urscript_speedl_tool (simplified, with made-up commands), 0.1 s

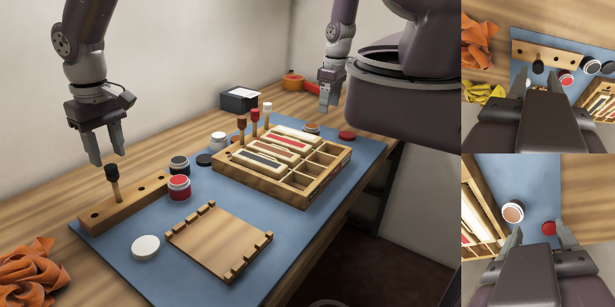R 306 357 912, 0 100 1, 64 0 77, 70. L -260 310 539, 0 100 0, 63 0 78, 43. Base. Camera 1276, -1 50 87, 100 2 0

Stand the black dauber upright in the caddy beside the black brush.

right: speedl(in_tool([0.000, 0.000, 0.000, 0.00, 0.00, 0.00]), a=5)
right: rq_move(64)
left: speedl(in_tool([0.002, 0.003, 0.092, 0.00, -0.01, 0.04]), a=5)
left: rq_move(139)
set_base([0.000, 0.000, 0.00])
